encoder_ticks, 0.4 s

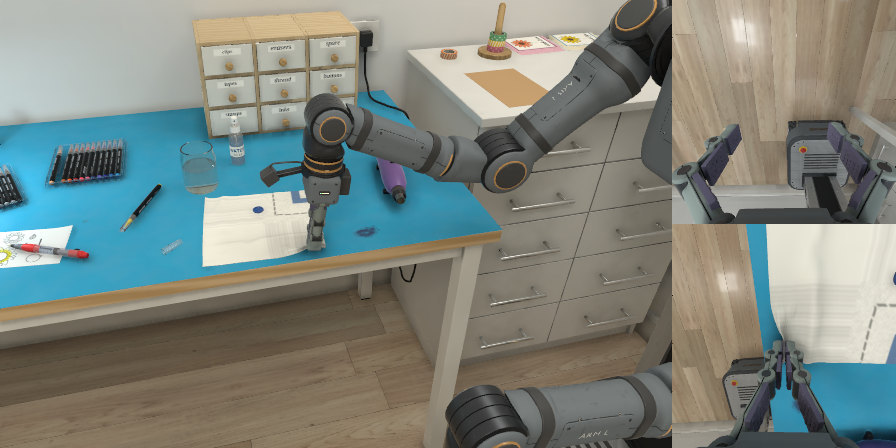R joints 37 6 77 5 -108 4, 605 -260 770, 11 -1 -99, -9 -100 0, 2. L joints 22 0 78 0 -99 0, 531 217 636, 0 0 -100, 0 -100 0, 106. Torso joints 587. Camera 773 518 1367, -21 -79 -58, -97 25 1
2471,2115,2927,2102,816,2089,2,2293,2047,2932,2047,920,2048,106,587

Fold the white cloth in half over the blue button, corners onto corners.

2523,2190,2921,2172,764,2078,5,2292,2048,2934,2047,919,2048,106,587
